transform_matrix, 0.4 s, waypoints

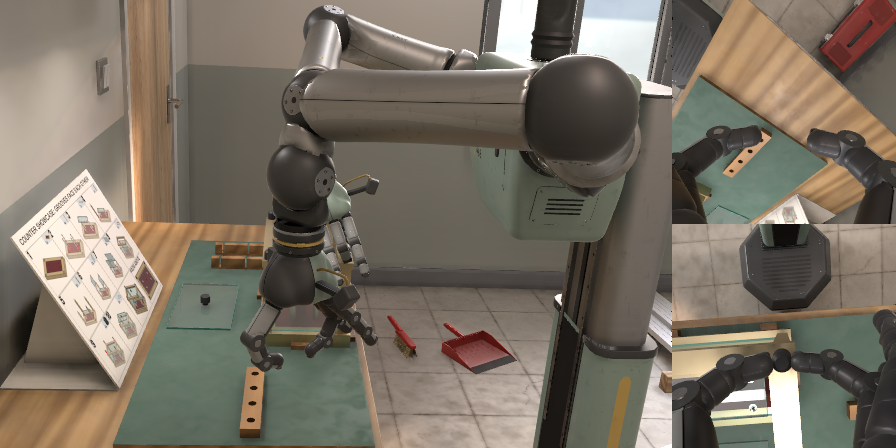R 356 -45 185, -37 4 -93, 1 100 4, 12, tips 0 -17 128, 23 78 145, 0 13 130, -23 89 140. L 457 386 219, 0 -1 -100, 82 57 0, 34, tips 0 27 129, 23 -102 129, 0 -25 131, -23 -100 131. Base. Camera 476 1161 656, -7 -95 -32, -100 6 5
right matrix: -0.930 0.007 -0.368 0.356 -0.007 0.999 0.036 -0.045 0.368 0.036 -0.929 0.185; gripper: 0.012; thumb: 0.000 -0.017 0.128; index: 0.023 0.078 0.145; middle: 0.000 0.013 0.130; ring: -0.023 0.089 0.140
left matrix: -0.573 0.820 -0.001 0.457 0.820 0.573 -0.007 0.386 -0.005 -0.005 -1.000 0.219; gripper: 0.034; thumb: 0.000 0.027 0.129; index: 0.023 -0.102 0.129; middle: 0.000 -0.025 0.131; ring: -0.023 -0.100 0.131
base: 0.000 0.000 0.000

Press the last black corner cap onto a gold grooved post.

right matrix: -0.929 0.007 -0.369 0.356 -0.007 0.999 0.036 -0.046 0.369 0.036 -0.929 0.184; gripper: 0.030; thumb: 0.000 -0.026 0.128; index: 0.023 0.090 0.138; middle: 0.000 0.023 0.130; ring: -0.023 0.096 0.135
left ring: -0.023 -0.104 0.128
